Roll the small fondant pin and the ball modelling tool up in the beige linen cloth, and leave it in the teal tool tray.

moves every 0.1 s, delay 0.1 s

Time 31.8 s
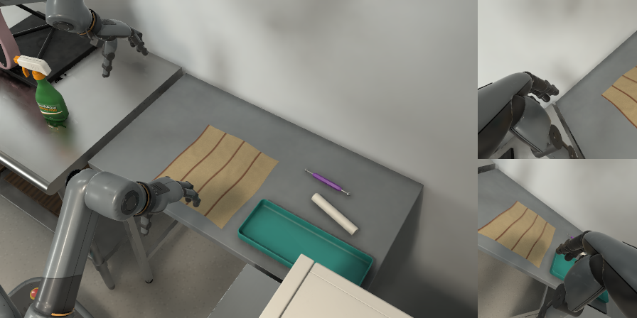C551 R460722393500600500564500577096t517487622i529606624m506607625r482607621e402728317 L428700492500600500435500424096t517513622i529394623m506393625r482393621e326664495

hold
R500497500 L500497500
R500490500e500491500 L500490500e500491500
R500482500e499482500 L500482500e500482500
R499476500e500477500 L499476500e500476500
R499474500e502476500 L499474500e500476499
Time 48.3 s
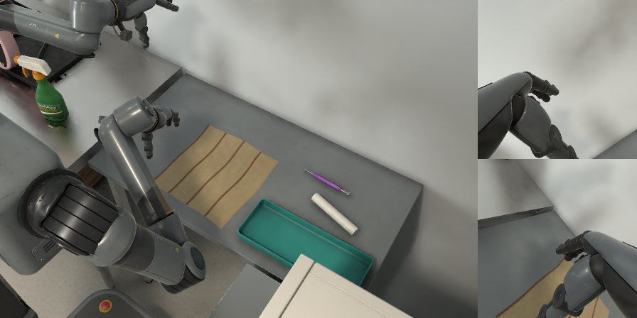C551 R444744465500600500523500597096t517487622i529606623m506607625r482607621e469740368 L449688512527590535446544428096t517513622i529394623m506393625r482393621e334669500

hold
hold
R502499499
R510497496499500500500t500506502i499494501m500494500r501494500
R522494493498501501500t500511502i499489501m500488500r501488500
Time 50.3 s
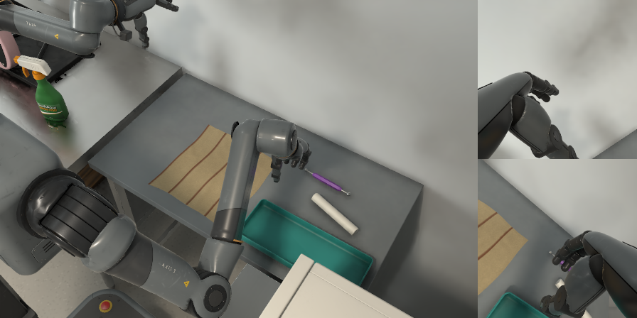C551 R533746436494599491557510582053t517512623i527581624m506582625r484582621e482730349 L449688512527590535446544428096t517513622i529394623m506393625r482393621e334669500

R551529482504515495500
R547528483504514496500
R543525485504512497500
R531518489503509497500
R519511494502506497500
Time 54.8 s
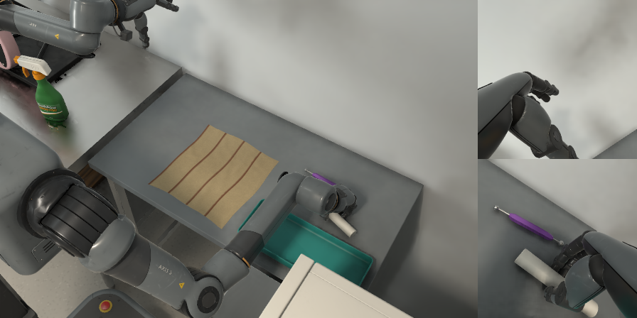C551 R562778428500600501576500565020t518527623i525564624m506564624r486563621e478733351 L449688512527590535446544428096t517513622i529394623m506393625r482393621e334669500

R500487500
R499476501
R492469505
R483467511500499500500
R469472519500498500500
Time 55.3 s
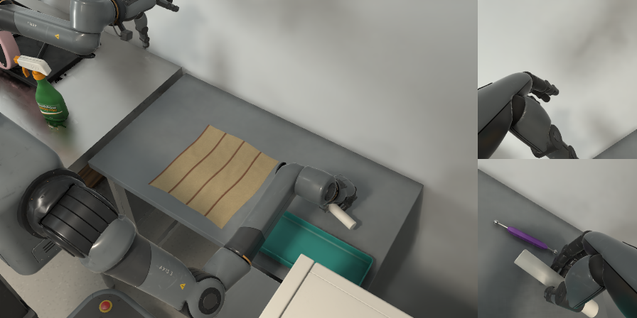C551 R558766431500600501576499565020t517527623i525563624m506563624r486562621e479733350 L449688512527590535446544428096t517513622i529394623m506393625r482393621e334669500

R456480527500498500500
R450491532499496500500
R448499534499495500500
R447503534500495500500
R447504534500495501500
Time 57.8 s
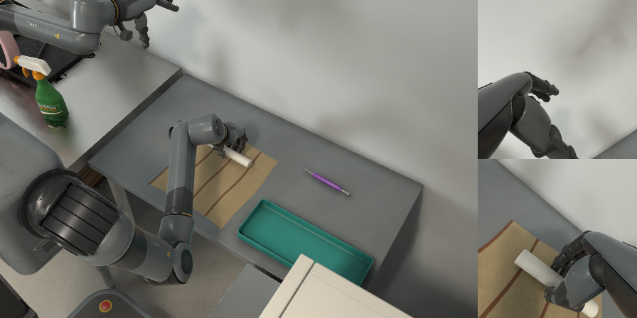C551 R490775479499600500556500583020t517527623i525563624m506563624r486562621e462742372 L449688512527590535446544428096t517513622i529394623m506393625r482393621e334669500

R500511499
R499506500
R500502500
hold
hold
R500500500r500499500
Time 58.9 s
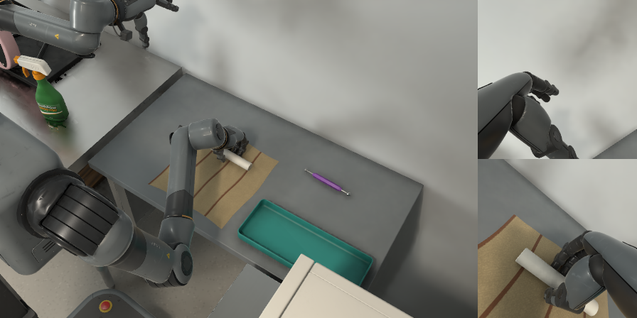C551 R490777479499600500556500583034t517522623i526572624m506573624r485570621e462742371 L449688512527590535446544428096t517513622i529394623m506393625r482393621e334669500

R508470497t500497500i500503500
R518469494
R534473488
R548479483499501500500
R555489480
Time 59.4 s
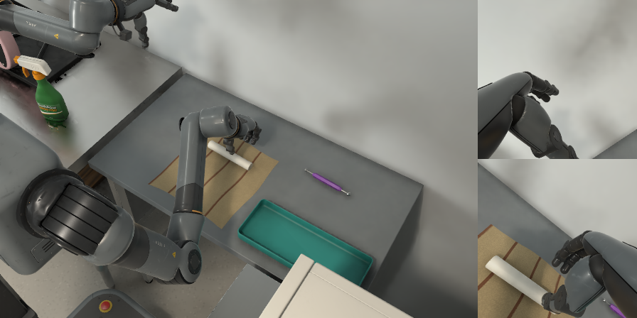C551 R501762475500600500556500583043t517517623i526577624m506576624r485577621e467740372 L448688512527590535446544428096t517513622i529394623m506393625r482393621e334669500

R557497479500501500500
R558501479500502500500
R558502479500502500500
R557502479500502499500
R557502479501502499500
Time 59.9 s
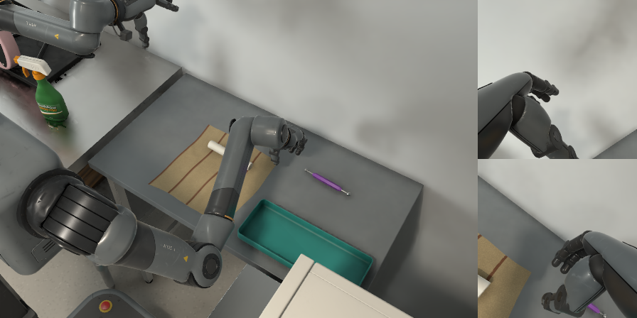C551 R536762463499600500558501581043t517517623i526577624m506576624r485577621e479733368 L449688512527590535446544428096t517513622i529394623m506393625r482393621e334669500

R555502480
R550501481500502500500
R538501486
R524501491
R511500496
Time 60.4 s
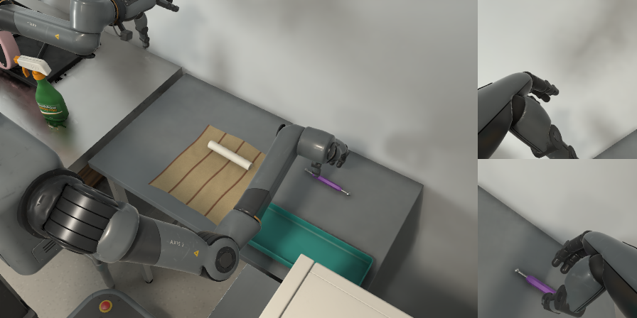C551 R559763455499600500560501580043t517517623i526577624m506576624r485577621e487725369 L449688512527590535446544428096t517513622i529394623m506393625r482393621e334669500

hold
hold
hold
hold
hold
R500510502
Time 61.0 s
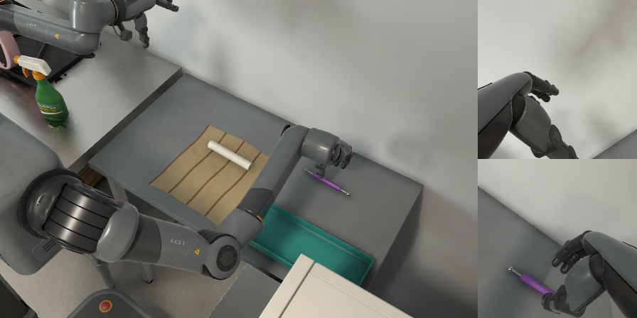C551 R560763455500600500560500580043t517517623i526577624m506576624r485577621e487725369 L449688512527590535446544428096t517513622i529394623m506393625r482393621e334669500

R501519504500499499500
R501523504
R501522502
R501520500
R500517500
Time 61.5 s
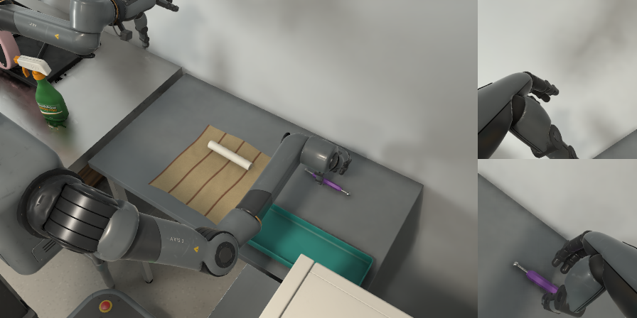C551 R560774456500600500560500580043t517517623i526577624m506576624r485577621e485726371 L449688512527590535446544428096t517513622i529394623m506393625r482393621e334669500

R499514500
R500512500
R500507500
hold
hold
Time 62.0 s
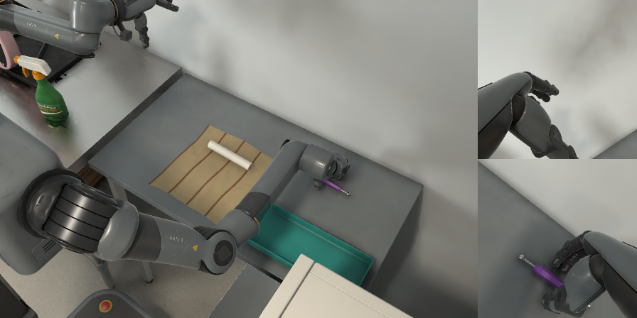C551 R560779456500600500560500580043t517517623i526577624m506576624r485577621e485727372 L449688512527590535446544428096t517513622i529394623m506393625r482393621e334669500

R500501499t500505500i500496500m500495500r500495500
hold
Ri500496500m500495500r500495500
Rt500504500i500496500m500495500r500495500
Ri500496500m500495500r500495500
Rt500503500i500496500m500495500r500495500
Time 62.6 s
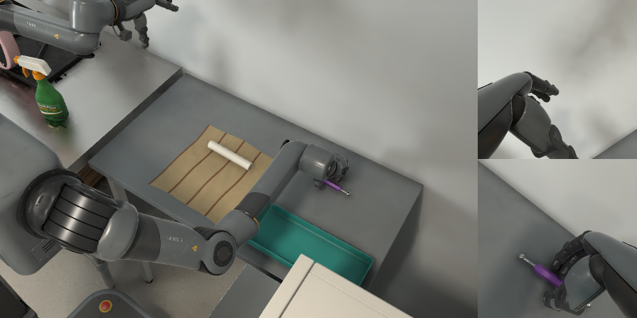C551 R560779456500600500560500580032t517522623i526572624m506569624r485570621e485727372 L448688512527590535446544428096t517513622i529394623m506393625r482393621e334669500

Rt500504500i500496500m500495500r500495500
Ri500496500m500495500r500495500
Rt500504500i500496500m500495500r500495500
Rt500505500i500496500m500495500r500495500
Rt500505500i500496500m500495500r500495500
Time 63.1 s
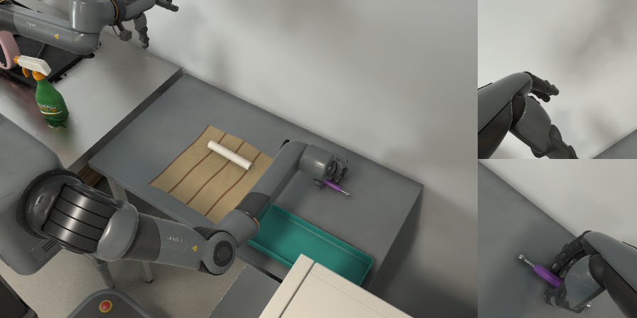C551 R560779456500600500560500580023t517524624i525566624m506562624r486563621e485727372 L448688512527590535446544428096t517513622i529394623m506393625r482393621e334669500

Rt500505500i500496500m500496500r500496500
Rt500506500i500496500
Rt500506500i500496500
Rt500501500i500496500
Rt501505499i500499500r500496500
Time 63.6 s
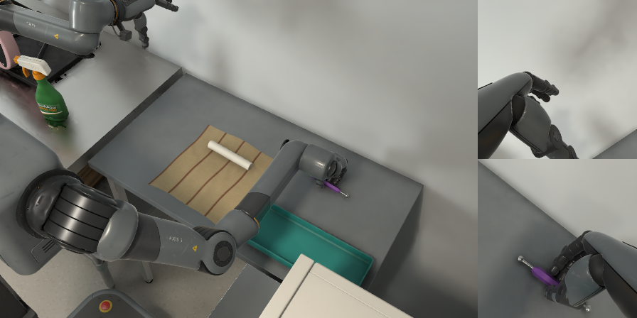C551 R560778456500600500560500580013t517529624i525559625m506557625r487557621e485727372 L448688512527590535446544428096t517513622i529394623m506393625r482393621e334669500

Rt501510498i500498499m500497499
Rt501515496i500496498m500495498
Ri500495498r500497499
Rt501514496i499493498m500493498
Rr500497499
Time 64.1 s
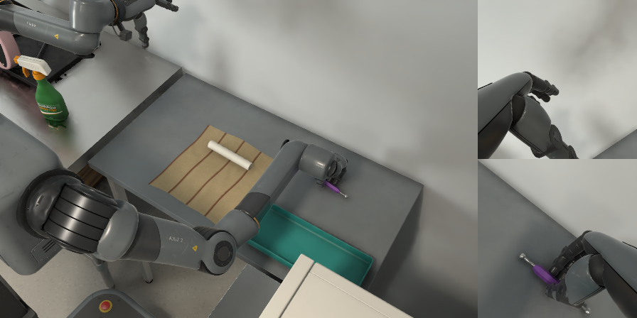C551 R560779456500600500560500580010t517531624i525559624m506557625r487554621e485727372 L448688512527590535446544428096t517513622i529394623m506393625r482393621e334669500

R500502500
Rm500494497
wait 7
R500496500
R500485500
R498474500
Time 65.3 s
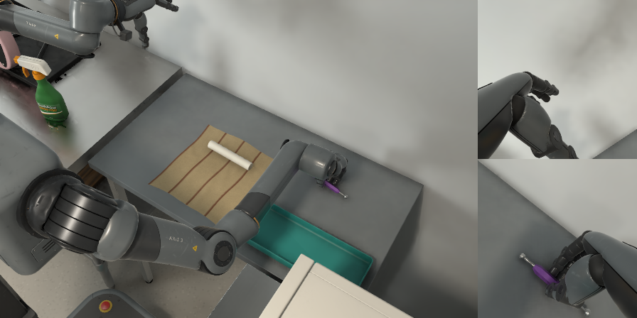C551 R560778456500600500560500580009t517531624i525558624m506556625r487553621e485727372 L449688512527590535446544428096t517513622i529394623m506393625r482393621e334669500

R493469501
R481470503
R465472505
R452480507500499500500
R445492509e485515487
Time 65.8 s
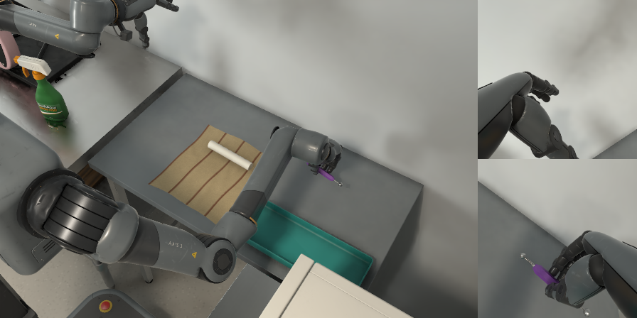C551 R552763457501600500560499580009t517531624i525558624m506556625r487553621e484729367 L449688512527590535446544428096t517513622i529394623m506393625r482393621e334669500

R443501509500499501500
R442504509
R442505509499498501500
R441505509
R442505509500499500500
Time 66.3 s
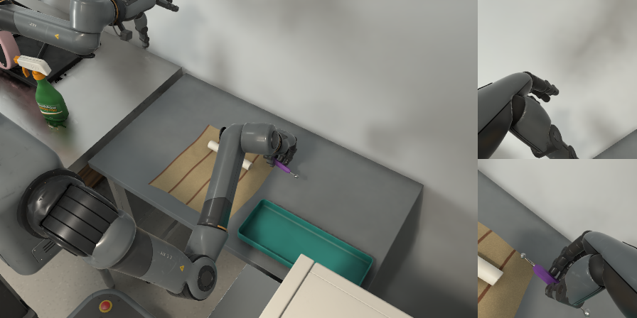C551 R518762462500600500558500582009t517531624i525558624m506556625r487553621e471739362 L449688512527590535446544428096t517513622i529394623m506393625r482393621e334669500

R442505509500499500500
R444505508
R448505508500499501500
R457504507500498501500
R470502505
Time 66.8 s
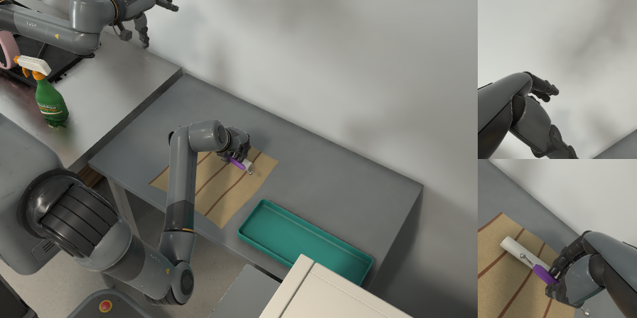C551 R489765467500600500557499582009t517531624i525558624m506556625r487553621e460744362 L449688512527590535446544428096t517513622i529394623m506393625r482393621e334669500

R484501502t500514496
R494501501
hold
hold
hold
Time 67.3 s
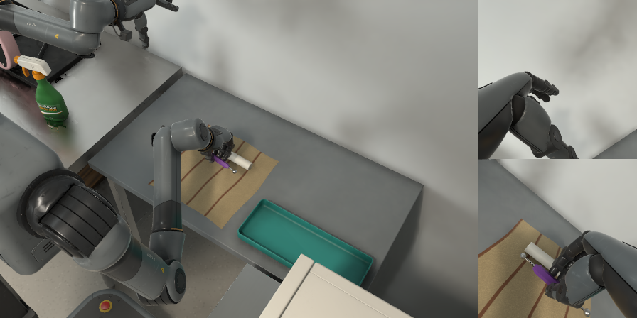C551 R482765468500600500556500583009t517531624i525558624m506556625r487553621e458745362 L449688512527590535446544428096t517513622i529394623m506393625r482393621e334669500

R505506506500499500500 Lt500495501i499505501m500506500r501506500
R509513512 Lt500489502i499511501m500511500r501511500
R507517510500499500500 Lt500490501i499511501m500512500r501512500
R504519506 Lt500488500i499512500m500512500r501512500
R501518502 Lt500489500i499512500m500512500r501512500
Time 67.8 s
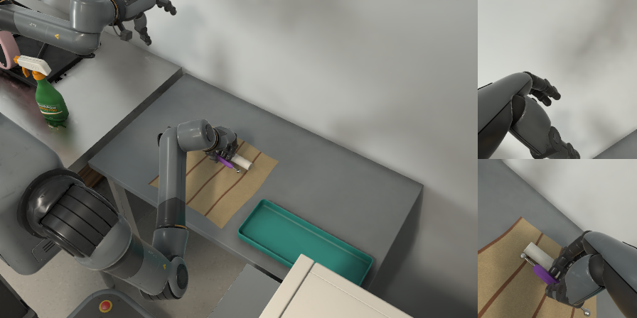C551 R485771471500600500555500584009t517531624i525558624m506556625r487553621e459744364 L449688512527590535446544428080t517502624i528406625m506405625r483405621e334669500

R500515499 Lt500488500i499511500m500512500r501512500
R500512499 Lt500486500i499511500m500512500r501512500
R500510500 Lt500488500i499512500m500512500r501512500
R500506500 Lt500490500i500505500m500505500r500505500
R500502500 Lt500498500i500505500m500505500r500505500
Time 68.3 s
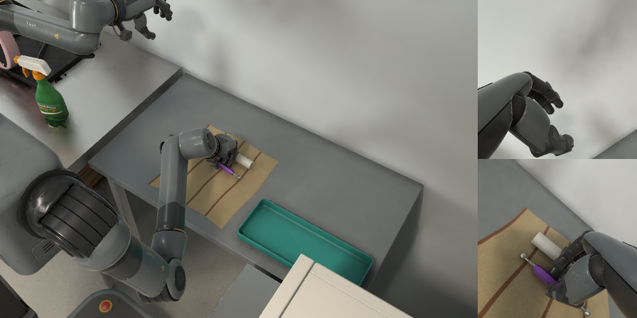C551 R485778472500600500555500584009t517531624i524558624m506556625r487553621e458745364 L449688512527590535446544428040t517482624i526425625m506425625r485425621e334669500

Rt501515496m500494498 Lt500498500m500503500
Lm500501500
Lt500489498i499507499m500503499
Lt500498500i500502500m500501500
Rt501516496i499493498 Li500499500
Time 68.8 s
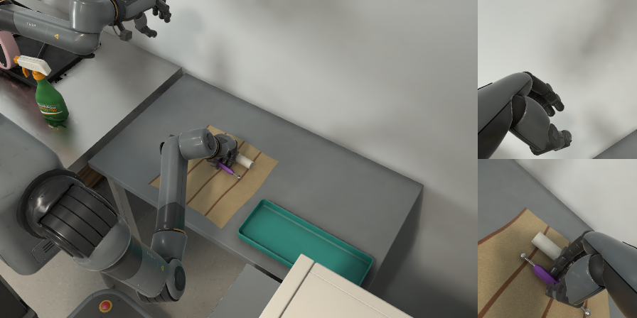C551 R485778472500600500555500584009t517531624i525558624m506556625r487553621e458745363 L449688512527590535446544428029t517475623i526431625m506428624r485428621e334669500

Rt501513496i500495498m500496498r500501500
R500500500t500503498i500503499m500505499r499508501 Li500498500
Rt500493499i501511500m500511499r499516500
R500499500t500490500i501512500m500515500r499514500
R500491500t500489501i501510501m500511500r499509499 L503506500500503501500
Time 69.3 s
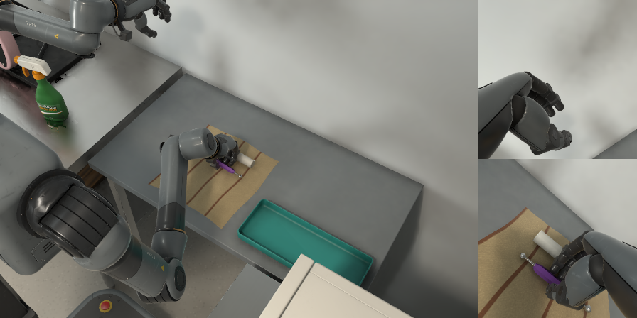C551 R485778472500600500555500584024t517526623i525568624m506567625r486567621e458745364 L449688512527590535446544428033t517478624i526428625m506428625r485428621e334669500

R500480500t500495500r500505500 L506515499499507503500
R509474502i500501500m500501500 L512528499498513505500
R521474506r500502500 L518541499498519507500
R529481509499494500500 L523550499497522508500e505512501
R531490509499486500500e528486507 L525554499497524509500
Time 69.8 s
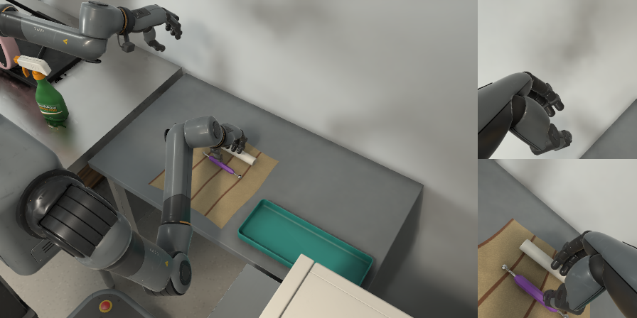C551 R491767473500600500554500584034t517522623i526572625m506572625r485572621e461743367 L455702511525593527427536442033t517478624i526428625m506428625r485428621e335673500

R530495508500478500500 L525555499497525509500
R527498507500471500500 L525554498497525509500
R524500506500467501500 L525555497497525509500
R524500506500466501500 L525554498497525508500
R525501507500466501500 L525555499497525508500
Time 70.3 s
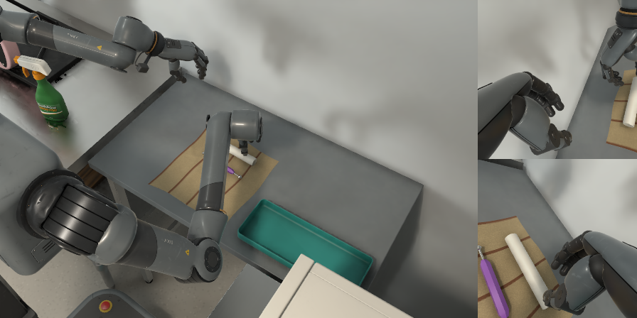C551 R507766478501600499501501600034t517522623i526572625m506572625r485572621e481731371 L469735510515598509403517485033t517478624i526428625m506428625r485428621e349679501

R526501507500467501500 L525555500497525509500
R526500507500467501500 L525552500498523509500
R525500507500467500500 L524547499498521508500
R521500506501470500500 L518538498498518506500
R516500505500476501500 L511525498499512504500
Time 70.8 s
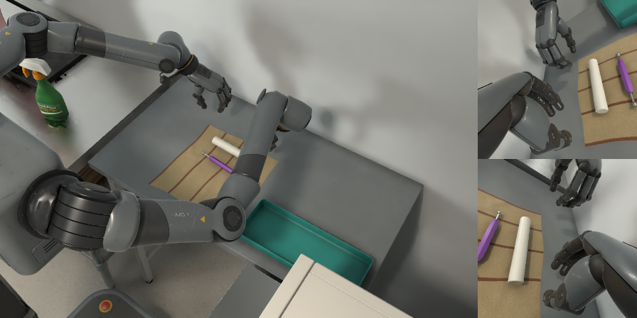C551 R519766481500600499448501585034t517522623i526572625m506572625r485572621e489717384 L481760509502600500403502522033t517478624i526428625m506428625r485428621e371684497

R509499502500486500500 L504513499500506502500
R502498501500494499500
hold
R500500499
hold
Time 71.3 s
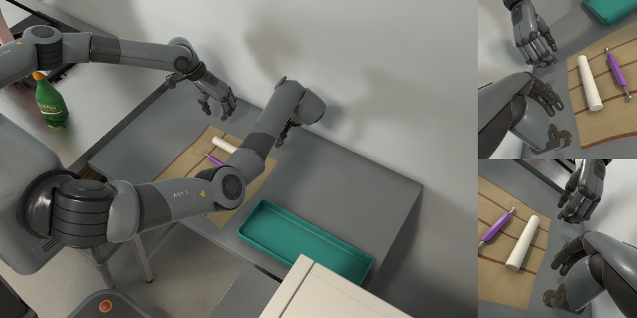C551 R522766483501600500433500574034t517522623i526572625m506572625r485572621e490707397 L482765508500600500405500531033t517478624i526428625m506428625r485428621e380690492

hold
hold
L500500501
hold
hold
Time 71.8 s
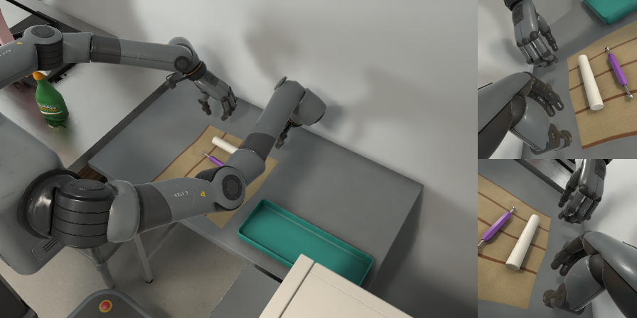C551 R523766483501600500433501574034t517522623i526572625m506572625r485572621e490707397 L483765509500600500405500530033t517478624i526428625m506428625r485428621e380690492

R499500500t500499500i500501500m500501500r500501500 L498499499
R492497500t500493500i501507500m500507500r499507500 L490496497
R483494499500501500500t500490500i501510500m500509500r499509500 L480491495
R474489498500504500500 L464482491
R469485498500508500500 L451475487e444474520
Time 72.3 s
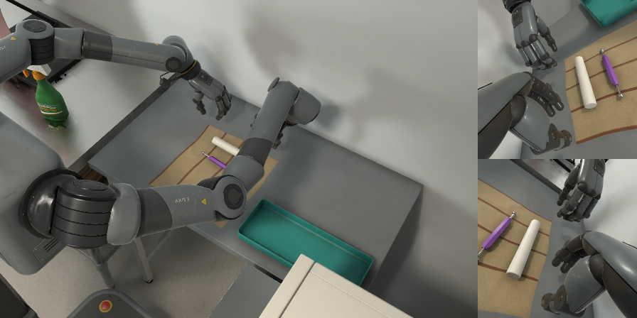C551 R518765482500600500434501575048t517514623i527580625m506579625r484579621e490711393 L477763507500600500405500530033t517478624i526428625m506428625r485428621e374689495

R473489498501518500500i500501500 L443475485e439473515
R481495498501527500500 L441479484e440475508
R485500499500530501500 L442483484e443477502
R486501500500531501500 L446485485
R485502500501531500500 L458487489
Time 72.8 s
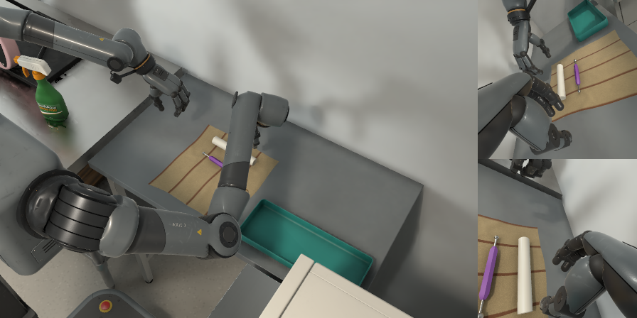C551 R506761482500600499470500596053t517512623i527582625m506581625r484581621e487723378 L446751499501600501405501530033t517478624i526428625m506428625r485428621e343675501

R484501499501531500500e479520488 L471491493
R484502499500531500500e476520494 L486496496
R484503500500531500500 L496499499
R484504500500531500500
R485503500500530500500
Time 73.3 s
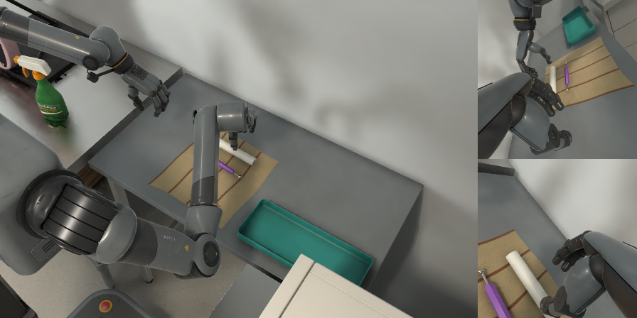C551 R497761481499600500528500596053t517512623i527582625m506581625r484581621e477734372 L436748496500600500405500530033t517478624i526428625m506428625r485428621e330670499

R487502499500524500500
R490501499500517499500
R494502500499509500500
R498502500499503500500
hold
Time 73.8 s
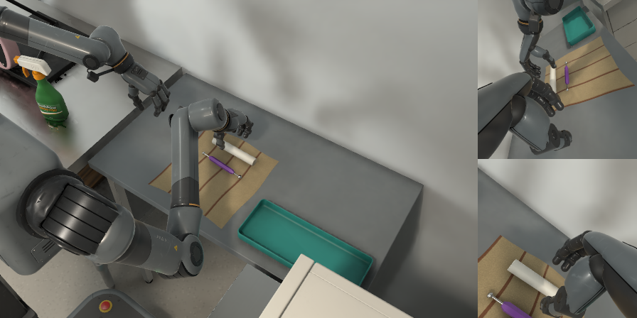C551 R492762481499600501558500581053t517512623i527582625m506581625r484581621e468739375 L436748496500600500405500530033t517478624i526428625m506428625r485428621e330670499

hold
hold
R500499500
hold
L500500499
hold
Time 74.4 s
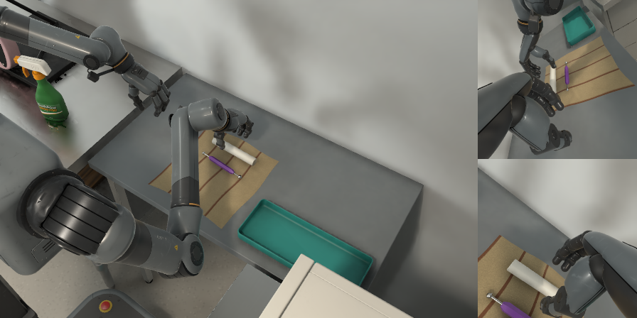C551 R492762481500600500558500581053t517512623i527582625m506581625r484581621e468739375 L436748496500600500405500530033t517478624i526428625m506428625r485428621e330670499

hold
hold
R502509504
R503518508
R503522507500499500500
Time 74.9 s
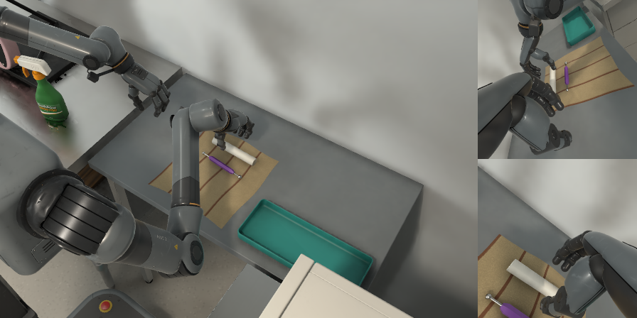C551 R493765482500600500558500581053t517512623i527582625m506581625r484581621e468739375 L436748496500600500405500530033t517478624i526428625m506428625r485428621e330670499

R502521504
R500519502
R499517500
R500515499
R500512500
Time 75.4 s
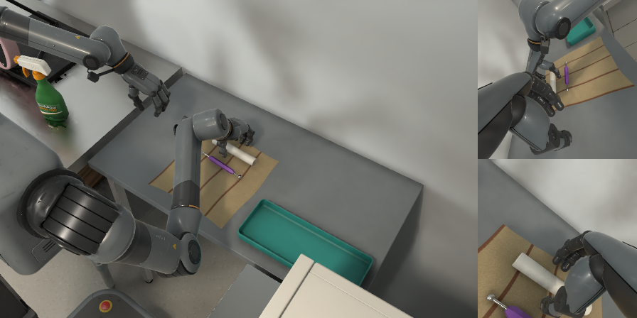C551 R494776484500600500558500582053t517512623i527582625m506581625r484581621e466740375 L436748496500600500405500530033t517478624i526428625m506428625r485428621e330670499

R500507500
hold
hold
hold
R500499500t500506500i499494500m500494500r501494500
R500498500t500512500i499489500m500488500r501489500
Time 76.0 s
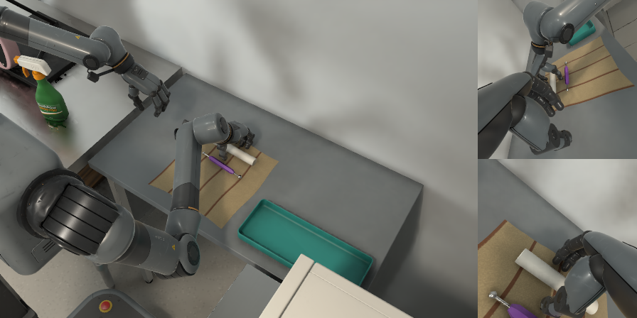C551 R494778484500600500558500582051t517513623i527580625m506580625r484580621e465740375 L436748496500600500405500530033t517478624i526428625m506428625r485428621e330670499

Rt500512500i499488500m500488500r501488500
Rt500510500i499488500m500487500r501488500
Rt500509500i499490500m500494500r500495500
Rt500508500i500495500m500494499r500495500
Rt500499500i500499500m500498499r501494500
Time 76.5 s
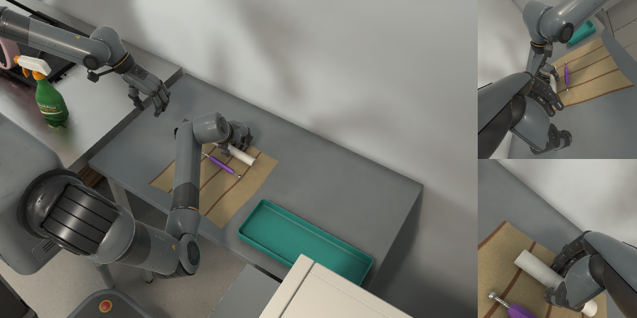C551 R494777484500600500558500582022t517526624i525565625m506565625r486565621e465740375 L436748496500600500405500530033t517478624i526428625m506428625r485428621e330670499

Rt501503499i500497499m500497499
Rt501510497i500494498m500496498r500498499
Rt501513497m500497499r500498499
Rt500514497i499492498m500495499
R500498500r500499500
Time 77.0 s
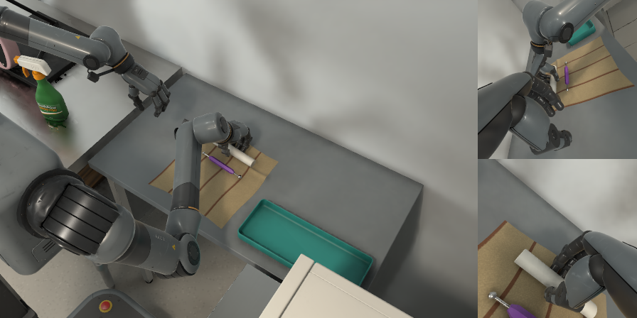C551 R494777484500600500558500582020t517526623i525564624m506563624r486562621e465740375 L436748496500600500405500530033t517478624i526428625m506428625r485428621e330670499

R500491500
R500482500
R499475498
R496472495
R489475489
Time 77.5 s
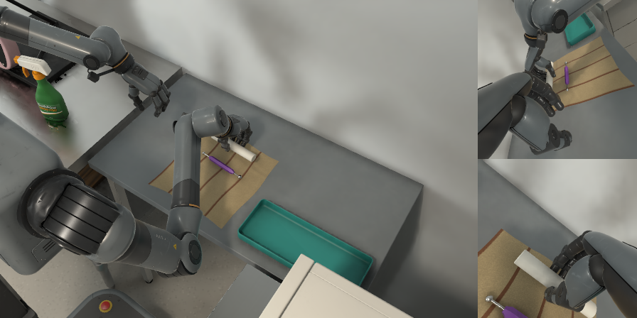C551 R493768483500600500558500582020t517526624i525563625m506563625r486562621e467739375 L436748496500600500405500530033t517478624i526428625m506428625r485428621e330670499

R484481483
R485494482
R488506486499499500500
R493507492
R498503498
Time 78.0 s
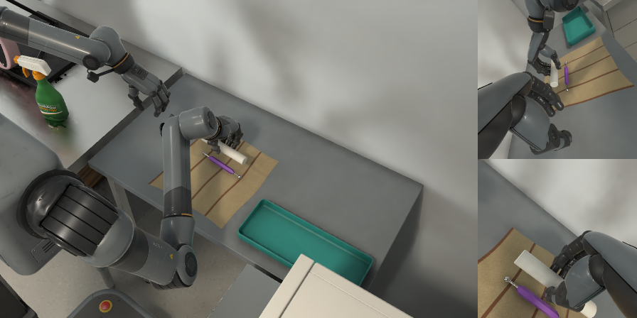C551 R487765476500600500557500582020t517526624i525563625m506563625r486562621e464742370 L436748496500600500405500530033t517478624i526428625m506428625r485428621e330670499

R500501500
hold
R501500501
R506505506500499500500e506497503
R511511510500498500500
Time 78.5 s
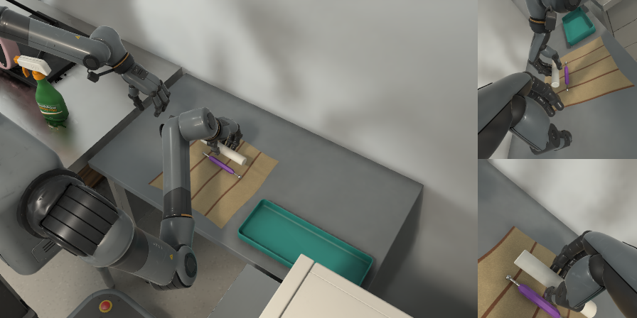C551 R487766477500600500556500583020t517526624i525563625m506563625r486562621e465741370 L436748496500600500405500530033t517478624i526428625m506428625r485428621e330670499

R510516509500498500500
R506519506
R501518502
R500515500
R500513499
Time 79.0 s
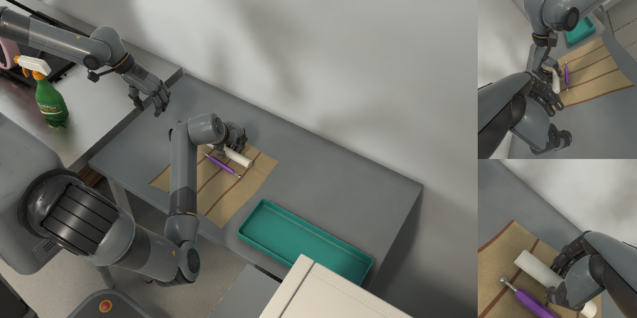C551 R490775479500600499555501584020t517526624i525563625m506563625r486562621e465741371 L436748496500600500405500530033t517478624i526428625m506428625r485428621e330670499

R500511499
R499506500
hold
Rt502513496i500494498
hold
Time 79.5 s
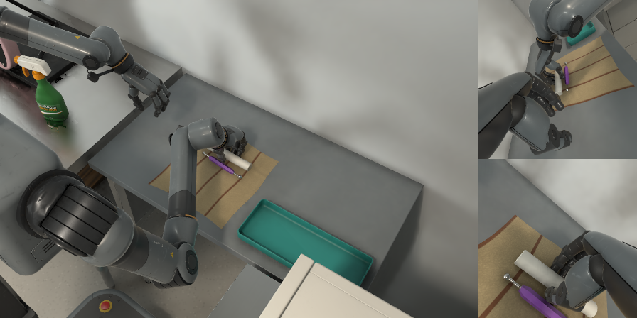C551 R490777479500600500555500584020t516526624i525563625m506563625r486562621e465741371 L436748496500600500405500530033t517478624i526428625m506428625r485428621e330670499

hold
hold
hold
hold
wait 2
R501500499t501509498i500495499m500497499
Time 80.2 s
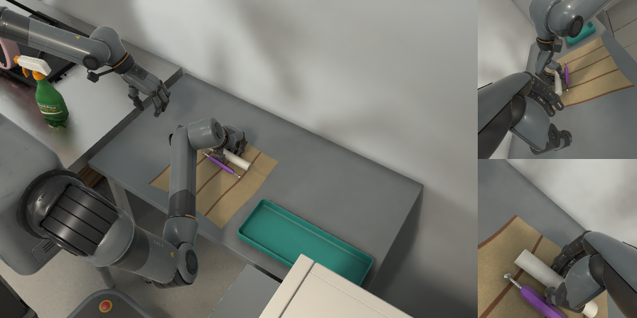C551 R490778479500600500555500584020t517526623i525563624m506563625r486562621e465741371 L436748496500600500405500530033t517478624i526428625m506428625r485428621e330670499

R501498499t500503500i500499500m500499500r500499500
Rt500499500i500501500m500501500r500501500
R500497500t500499500i500501500m500501500r500502500 L502500501
R500487500t500499500i500502500m500502500r500503500 L511504503
R502476501t500498500i500502500m500503500r500503500 L524509505
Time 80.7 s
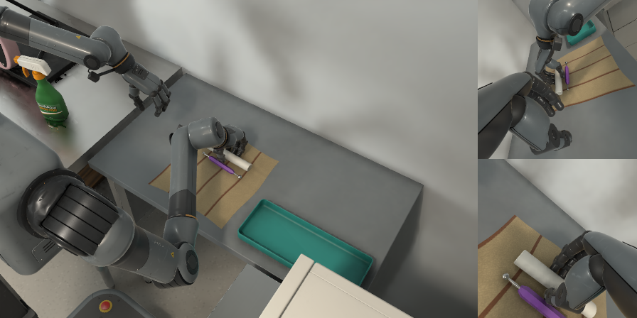C551 R490776479500600500555500584024t517524623i525565625m506564625r486563621e465741371 L437748497500600500405500530033t517478624i526428625m506428625r485428621e330670499

R515474502t500495500i501506500m500508500r499508500 L539514509500501500500
R529478502500498500500t500497500i501506500r499508500 L551518513
R532487502500490501500t500499500 L557521514
R529494502500482501500m500501499r500502500 L557522514
R523497501500474500500 L555521513e559521488
